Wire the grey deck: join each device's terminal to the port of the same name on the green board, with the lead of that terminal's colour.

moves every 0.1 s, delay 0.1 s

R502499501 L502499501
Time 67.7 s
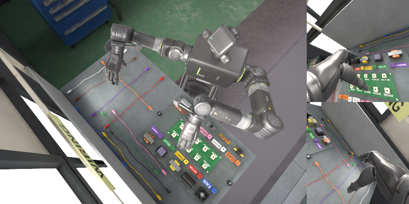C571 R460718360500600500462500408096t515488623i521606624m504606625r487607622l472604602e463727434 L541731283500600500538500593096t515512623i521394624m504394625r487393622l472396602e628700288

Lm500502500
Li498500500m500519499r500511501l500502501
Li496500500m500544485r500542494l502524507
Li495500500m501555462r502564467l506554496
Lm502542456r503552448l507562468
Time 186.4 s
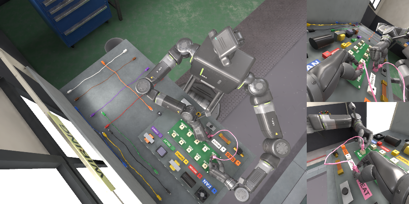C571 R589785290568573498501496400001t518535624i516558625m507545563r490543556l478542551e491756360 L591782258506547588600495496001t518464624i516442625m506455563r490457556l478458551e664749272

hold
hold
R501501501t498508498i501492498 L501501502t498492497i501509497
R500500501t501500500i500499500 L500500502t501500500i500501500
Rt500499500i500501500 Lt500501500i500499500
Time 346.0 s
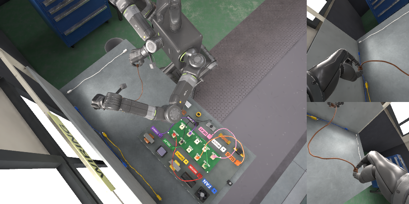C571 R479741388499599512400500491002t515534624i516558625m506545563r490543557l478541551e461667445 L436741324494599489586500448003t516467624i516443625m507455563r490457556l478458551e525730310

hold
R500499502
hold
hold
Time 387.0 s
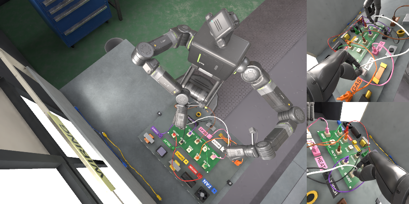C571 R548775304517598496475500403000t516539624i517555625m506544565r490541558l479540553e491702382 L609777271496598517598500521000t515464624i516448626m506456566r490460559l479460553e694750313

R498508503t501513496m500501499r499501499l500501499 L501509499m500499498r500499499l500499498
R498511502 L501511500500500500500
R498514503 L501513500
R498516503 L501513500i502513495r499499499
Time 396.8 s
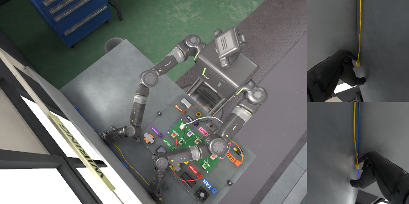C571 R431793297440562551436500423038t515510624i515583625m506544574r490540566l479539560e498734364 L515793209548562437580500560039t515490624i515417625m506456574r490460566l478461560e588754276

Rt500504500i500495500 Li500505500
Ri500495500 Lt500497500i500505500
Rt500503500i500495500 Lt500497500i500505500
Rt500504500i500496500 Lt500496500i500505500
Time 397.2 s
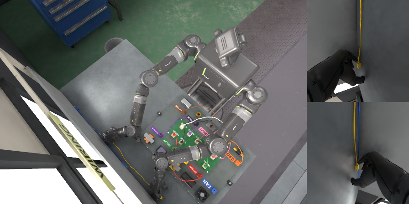C571 R431793297440562551436500423031t515514624i515576625m506544574r490540566l479539560e498734364 L515793209548562437580500560031t515486624i515422625m506456574r490460566l478461560e588754276

Rt500504500i500496500 Lt500496500i500505500
Rt500504500i500496500 Lt500496500i500505500
Rt500504500i500496500 Lt500496500i500505500
Rt500504500i500496500 Lt500496500i500505500
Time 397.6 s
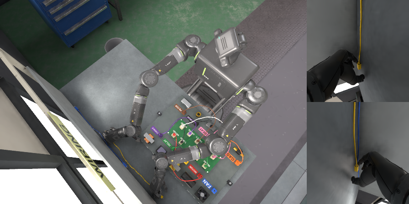C571 R431793297440562551436500423024t515519624i515572625m506544574r490540566l479539560e498734364 L515793209548562437580500560024t515481624i515428625m506456574r490460566l478461560e588754276

Rt500504500i500496500 Lt500496500i500505500
Rt500504500i500496500 Lt500496500i500505500
Rt500504500i500496500 Lt500496500i500505500
Rt500504500i500496500 Lt500496500i500505500
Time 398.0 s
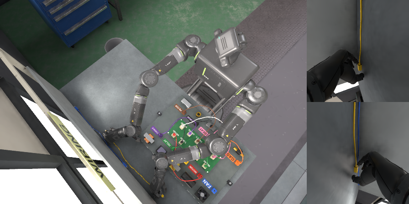C571 R431793297440562551436500423017t515523624i515567625m506544574r490540566l479539560e498734364 L515793209548562437580500560017t515477624i515434626m506456574r490460566l478461560e588754276

Rt500504500i500496500 Lt500496500i500505500
Rt500504500i500496500 Lt500496500i500506500
Rt500504500i500495500 Lt500496500i501506500
Rt500504500i500495500 Lt500495500i501506500
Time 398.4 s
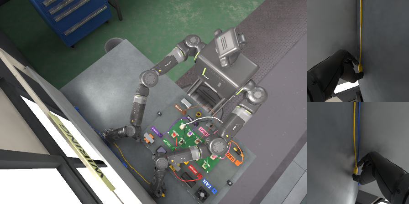C571 R431793297440562551436500423010t515528624i515563625m507544574r490540566l479539560e498734364 L515793209548562437580500560009t515472624i516440626m506456574r490460566l478461560e588754276

Rt500504500i501495500 Lt500495500i501506500
Rt500504500i501495500 Lt499498500
Rt500504500i501495500 Lt500495498i501507497m500500499
Rt500503499i500497499 Lt501488496i502513494m500500497r500500497l501500497
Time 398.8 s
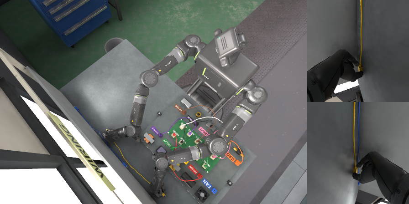C571 R431793297440562551436500423005t515531625i516558626m506544574r490540566l479539560e498734364 L515793209548562437580500560005t515470625i516444627m506456574r490460566l478461560e588754276

Rt500509497i501491496m500500498r500500498l500500498 Lt503482494i503516492
Rt501516495i502485494m500500497r500500497 Li503514494m500500497r500500497
Rt502517494i503485493m500500497l501500497 Lt503482494i502514494m500500497r500500497l501500497
Rt503517494i503485494m500500497r500500497 Lm500500497
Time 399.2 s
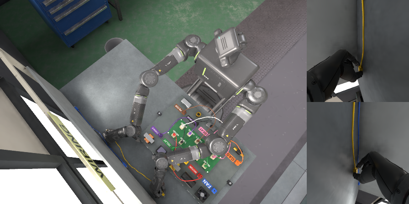C571 R431793297440562551436500423002t514533624i516556625m507544572r490540564l479539558e498734364 L515793209548561437580500560002t515469624i518447625m506456571r490460563l479461557e588754276

Rm500500497r500500497l501501497 Lt503483495m500500497r500500497
Rm500500497 Lm500500497r500499497l500500498
Rm500500497r500500497l500500498
Rt503516495m500500497l500500498 Lm500500497r500499497l500499498
Rm500500497r500501497l500500498
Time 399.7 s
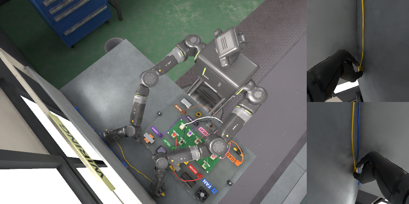C571 R431793297440562551436500423001t514533624i517556625m507544568r490540560l479540554e498734364 L515793209548562437580500560003t514469624i516446625m506456567r490459559l479461553e588754276

Lm500500497r500499498
Rt504516495m500500497r500501498l500501498 Lt504482494m500499498l500499499
hold
Lm500499499r499499499l500499499
Rm500501499r500501499l500501499
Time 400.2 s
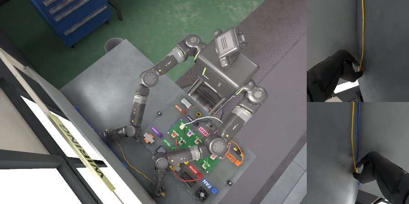C571 R431793297440562551436500423002t515533624i517556625m507544564r490541557l478541552e498734364 L515793209548562437580500560003t515469624i516446625m507455563r490459556l478459551e588754276

hold
hold
Rr500501499
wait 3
Rt505517494r499501500
L503498502
hold
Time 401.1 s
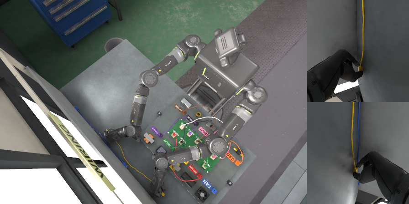C571 R431793297440561551436500423002t515533624i517556625m507545563r490543556l478542551e498734364 L515793209548562437580500560003t515469624i516446625m507455563r490458556l478459551e588754276

hold
hold
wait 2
L501500502
hold
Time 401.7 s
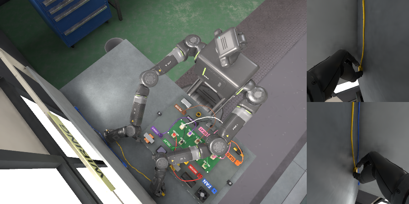C571 R431793297440561551436500423002t516533624i517556625m507545563r489543556l478542551e498734364 L515793209548562437580500560003t515469624i516446625m507455563r490458556l478459551e589754276

hold
hold
R502494502 L503493501
R502486502 L502486502
R503468501 L500469503t504482494i502513495r500499500
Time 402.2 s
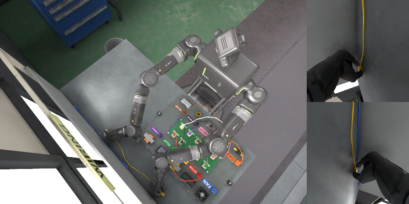C571 R431793297440562551436500423002t516533624i517556625m507545563r489543556l478542551e498734364 L515793209548561437580500560003t515469624i516446625m507455563r490458556l478459551e588754276

R505453499e503478496 L499454505
R510441496499501499500e506472495 L500441506501499502500e492471499
R516439493498501497500e508473493 L502439507502497502500e490466501
R524439490495502494500e511474493 L507438507504494504500
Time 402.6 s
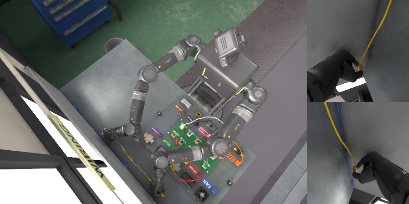C571 R432776296440562551436500424002t517533624i517556625m507545563r489543556l478542551e497723365 L514776210547562438580500560003t516468624i516445625m507455563r490457556l478459551e589747273

R532445489493502492500 L514445507507491506500
R540450487491503490500 L522450504510488509500
R546456486489504487500 L529456503511485512500
R550464487487505485500 L536464500512482514500
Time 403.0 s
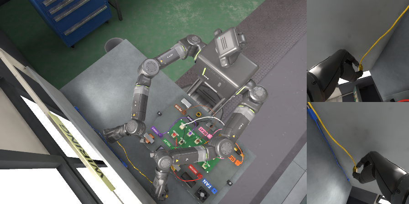C571 R444753290448572546433499425002t517533624i517556625m507545563r489543556l478542551e500710366 L518753212548571449572500569003t516468624i516445625m507455563r490457556l478459551e589734271

R551471489485506484500 L542472497512481516500
R553482490484506483500e506492497 L545482496511480517500
R554489489483506483500e504495497 L547489496510479519500
R556495486483505484500e503499498 L544495499509479519500
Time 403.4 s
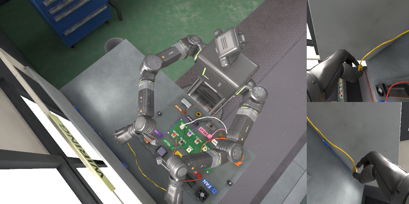C571 R466742283469590532428500431002t517533624i517556625m507545563r489543556l478542551e502704366 L534742212540588475551501586003t516468624i516445625m507455563r490457556l478459551e598730265

R558497484483505484500 L541497502508480520500
R560500484483505484500 L540499504507480520500
R560501483482506485500 L541500505505480521500t503483495i503515494
R560503483482505486500 L540502505503480521500
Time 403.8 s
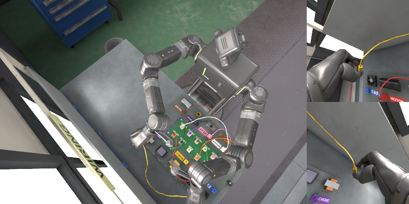C571 R490741275492599509423500436002t517533624i517556625m507545563r489543556l478542551e502703366 L550741212518598494524501597003t516468624i516445625m507455563r490457556l478459551e612736259

R561506483482504488500e504510491 L540503506502480521500e535523495
R560511484482504489500e505511489 L539504506501481520500e539520497
R560514484482504490500e507515487 L539506507499481520500e542519499
R558519484482504491500e508520483 L538509507498481519500e547518502
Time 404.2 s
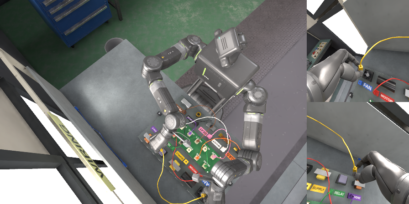C571 R515743266508598484419497442002t517533624i517556625m507545563r489543556l478542551e503705364 L565742214488599499496501600003t516468624i518445625m507455563r490457556l478459551e628746256

R557525484482504493500e511523480 L537512507497482519500e551513504
R553532486483504494500e514526479 L535515506496483517500e555508507
R549539487485504495500 L531518507495485515500e554503511
R538546490489503496500e514545480 L524521506496488512500e542504512
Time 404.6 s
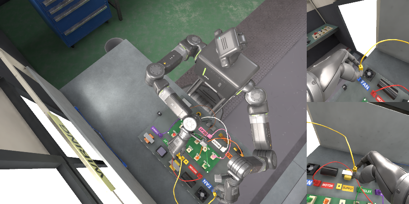C571 R539753258516590459415491448002t517533624i517556625m507545563r489543556l478542551e507713357 L580747215464592488470501596003t516468624i518445625m507455563r490457556l478459551e651752257

R528552493492502497500e511559485 L517523505498492508500e529507511
R513549498e506557493 L508522503499496504500
R504539500 L502517502
R500523502499500500500 L501511502500500500500
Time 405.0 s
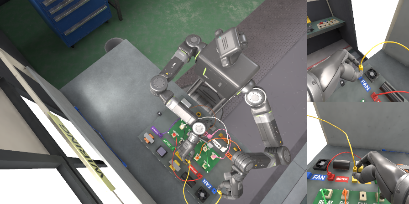C571 R551772254518584449413489451002t517533624i517556625m507545563r489543556l478542551e512732350 L587755216455587479459500591003t516468624i518445625m507455563r490457556l478459551e667753262

R500513502e501517501 L501505502
Re501512501 L501501501
hold
Lt504484494
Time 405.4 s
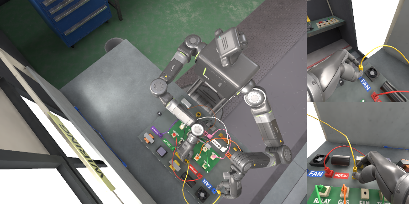C571 R551779254518584448413489451002t517533624i517556625m507545563r489543556l478542551e512739351 L587758216454587479459500591003t516468624i518445625m507455563r490457556l478459551e668754263

R500500502
hold
L500499502
R500500502
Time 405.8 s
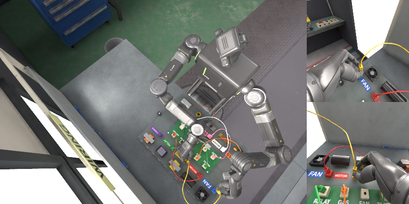C571 R551779253518584448413489451002t517533624i517556625m507545563r489543556l478542551e512739351 L587759216455587479459500591003t517468624i518445625m507455563r490457556l478459551e668754263

R499500502
hold
hold
hold
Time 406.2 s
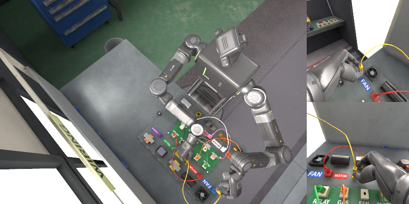C571 R551779254518584448413489452002t517533624i517556625m507545563r489543556l478542551e512739351 L587758216455587479459500591003t517468624i518445625m507455563r490457556l478459551e668754263

R500503502499500502500
R499506502498500504500e502512500
R500507502497501504500e503516500
R500506501498503502500e506516498
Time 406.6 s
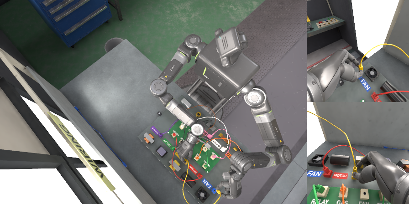C571 R550781254516583447414486452002t517533624i517556625m507545563r489543556l478542551e512741351 L587758216455587479459500591003t517468624i518445625m507455563r490457556l478459551e668754263

R502505502499509501500t500516495i502484494
R502505502500515500500
R502505502500518500500
R502504501500518500500
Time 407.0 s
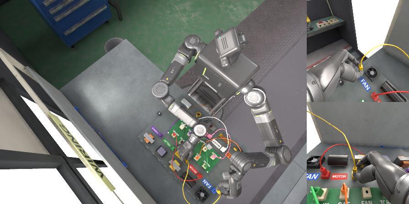C571 R550783254508583444409484462002t516533624i518556625m507545563r489543556l478542551e516746349 L587758216455587479459500591003t517468624i518445625m507455563r490457556l478459551e668754263

R502503502500517501500
R503503502500514501500
R500503503500503500500e505500497
R498503503500491500500
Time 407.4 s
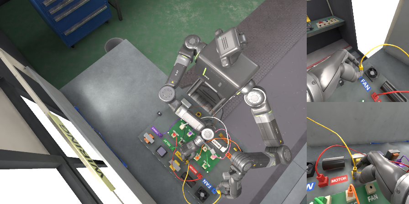C571 R551783254495583444403483484002t515533624i519556625m507545563r489543556l478542551e526747344 L587758216455587479459500591003t517468624i518445625m507455563r490457556l478459551e668754263

R495503502501484500500
R495503501501483500500
R496502500500483500500
R497502499500483500500
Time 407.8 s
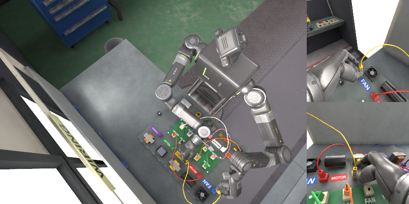C571 R550783254504583444407483468002t516533624i519556625m507545563r489543556l478542551e519747348 L587758216455587479459500591003t517468624i518445625m507455563r490457556l478459551e668754263

R498502500500486500500e484497510
R498502501500490500500
R499502501500494500500
hold
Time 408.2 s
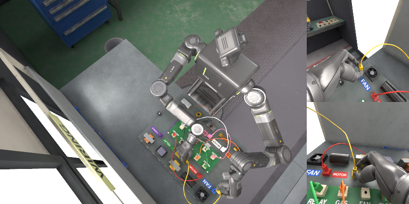C571 R550783254515582445414483451002t516533624i519556625m507545563r489543556l478542551e512745352 L587758216455587480459500591003t517468624i518445625m507455563r490457556l478459551e668754263

hold
hold
hold
hold
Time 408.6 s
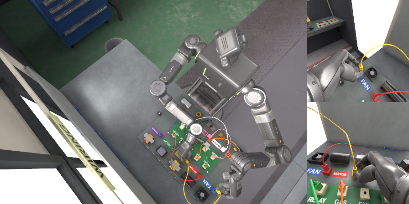C571 R550783254516583446416483449002t516533624i519556625m507545563r489543556l478542551e512745352 L587758216455587479459500591003t517468624i518445625m507455563r490457556l478459551e668754263

hold
hold
R500501502
R500500502t500510497i499490496m500499503r500499502l500499501
Rt500501499i498501499m500499506r500499503l501498505
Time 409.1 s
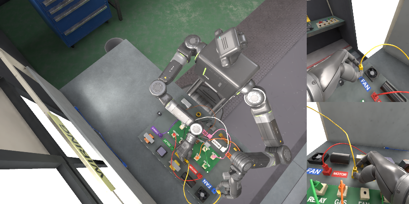C571 R550783254516583446416483449002t516534624i519556625m507545563r489543556l478542551e512745352 L587758216455587479459500591003t517468624i518445625m507455563r490457556l478459551e668754263

Rt500496500i498508500m500498509r500499506
Ri498508500m500500504r500499505l501499507
R500499501501500500500t500496501i498508500m500500502l501499506
R501495500507501501500i499503500m500500502r500500502l501500506
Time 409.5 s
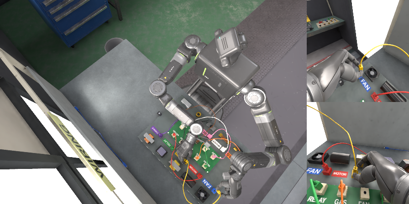C571 R550784254516583446416483449008t515530624i516563625m507543570r490541562l479539557e512745352 L587758216455587480459500591003t517468624i518445625m507455563r490457556l478459551e668754263

R502491499513501502500t500499500m500500502r500500502
R503487497522502504500t500501500i500499500m500500502r500500502
R504485496527502504500m499500502l500500499
R505487497524501503500r500499501
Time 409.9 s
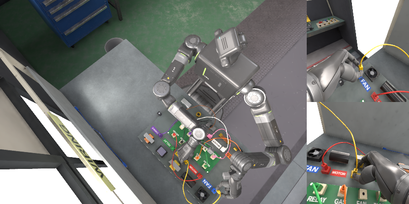C571 R551780253512593466415492448010t515529624i515565625m507543572r490541565l479539562e517740348 L587758216455587479459500591003t517468624i518445625m507455563r490457556l478459551e668754263

R503492499516501502500l500500498
R501496501508501502500r500499501
R500498502
hold
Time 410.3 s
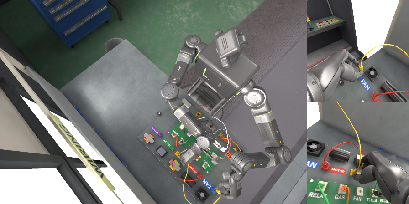C571 R552778253509599486414501449009t515530625i515565625m506543574r490540566l479539560e527733341 L587758216455587479459500591003t517468624i518445625m507455563r490457556l478459551e668754263

hold
Rt500503500i500498500
Rt500505500i500496500
R499500503499500500500t500505500i500496500
Rt500505500i500495500
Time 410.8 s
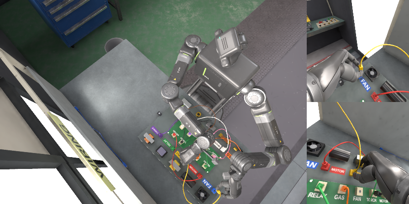C571 R552778253509599486414500449005t515533625i515563625m506543574r490540566l479539560e527733341 L587758216455587480459500591003t517468624i518445625m507455563r490457556l478459551e668754263

Rt500505500i501495500
Rt500505500i501495500
Rt500505500i501495500
Rt500501500i500499500
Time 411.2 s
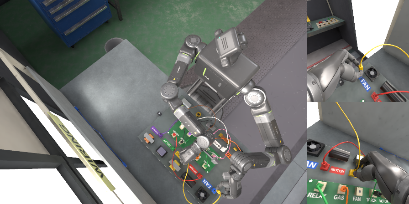C571 R551778253509598485414500449000t515538625i516558626m506543574r490540566l479539560e526733342 L587758216455587480459500591003t517468624i518445625m507455563r490457556l478459551e668754263

Rt500505498i500495498r500500499l500500499
Rt501508497i501492497m501500497r500500497l500500497
Rt501511497i502490497l501500497
Rt501512496i502489496m500500497r500500497
Rt501512496i502488496m500500497r500500497l501501498
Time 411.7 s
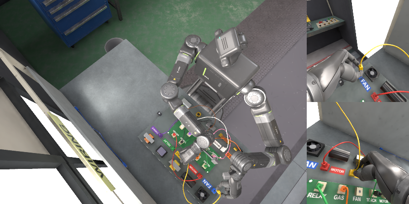C571 R551778253509598485414500449000t515539625i517556625m507543571r490540563l479539557e526733342 L587758216455587480459500591003t517468624i518445625m507455563r490457556l478459551e668754263

R500501502t501510497i501490497m500500497l501500498
R499502501t500506498i500494498m500500497r500500497l500500498
R499504502i501493498m500500497r500501498l500500498
R499507502t501509497i502492497m500500497r500501498l500501498
R499510503t501510497i502491497m500500497r500501498l500501498
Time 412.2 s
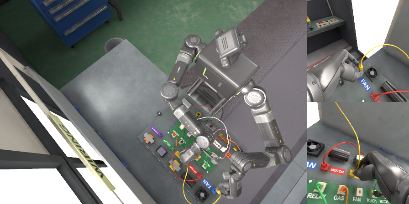C571 R551778253509598485414500449000t515539625i516556625m506543568r490540560l479540554e526733342 L587758216455587479459500591003t517468624i518445625m507455563r490457556l478459551e668754263

R499512503t501512496i502489496r500501498l500501498e501505500
R500512503t501513496i501488496m500501498r500501498
R500513503t501514495i501487495l500501498
R499514502m500501498r500501499
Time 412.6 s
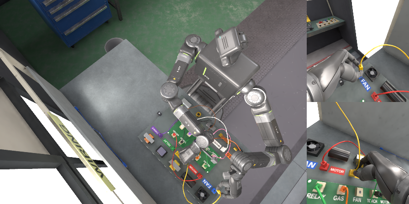C571 R551779253509598484414499449000t515539625i517555625m506544565r490541557l478541552e526733342 L587758216454587479459500591003t517468624i518445625m507455563r490457556l478459551e668754263

R499514503m500501499
Rr499501499
hold
R500513503i502489496
R500510502t501508497i501495498m500500502r500499502l500499501
R500506502t500496499i499506500m500499503r500499503l501498505
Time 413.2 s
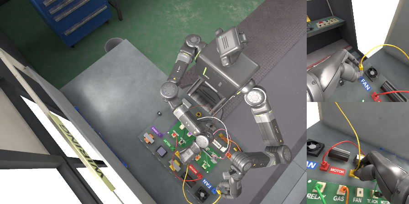C571 R551779253509598483414499448000t515539624i516554625m507545563r489543556l478542551e526734342 L587758216455587479459500591003t517468624i518445625m507455563r490457556l478459551e668754263

R500503501t500487500i499513501m500499509r501498508l500499506
R500500501t500486500i498515501m500499506r500499505l501499507
Rt500486500i498516501
R501496503t500495500i499505500m500500502r500500502l501499503
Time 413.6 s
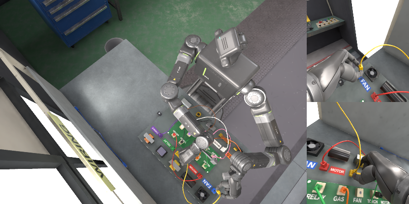C571 R551779253509598485414500449013t515527624i515566625m507544571r490541563l478540558e526734342 L586759216455587480459500591003t517468624i518445625m507455563r490457556l478459551e668754263

R500493503t500499500r500500502
R499488504t500502500i500498500m500500502r500500502 L500500503
R495477510m500500502r500500502e492487504 L498500505
R489465518e482473510 L496500508
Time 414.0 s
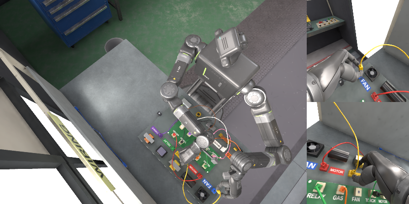C571 R551776253509598485414500449017t515525624i515569625m507544572r490540565l479539560e526732342 L587758216455587479459500591003t517468624i518445625m507455563r490457556l478459551e668754263

R480459527499501499500m499500502e472467517 L492499513499501501500
R473461534499502499500e466466524 L489500518499502502500
R468467537499503499500e464472529 L487501522499502502500
R463471538499504499500 L485501524499502502500
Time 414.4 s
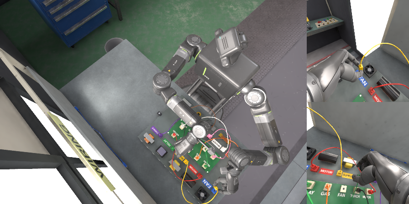C571 R542760264509598483413500450016t515525624i515569625m506543574r490540566l479539560e515720349 L583758222453586480460500592003t517468624i518445625m507455563r490457556l478459551e666755262

R460478539499505498500 L483499526499502502500
R458484540499505498500 L483500526500502502500
R457491541499505498500e465503540 L483500526499502502500
R457495541498505498500e468503542 L483500526499502502500
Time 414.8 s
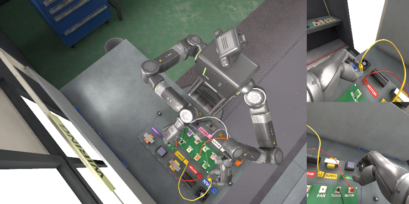C571 R526752280510598480410500456016t515525624i515569625m506543574r490540566l479539560e500714363 L576758232450584480463500593003t517468624i518445625m507455563r490457556l478459551e660759262

R459498539498505498500e472505542 L485500525499502502500
R464500534498505499500e477508538 L487500521500502502500
R476501524e486507525 L491500514e488500498
R488501513500502500500e493504513 L495500508e493496497
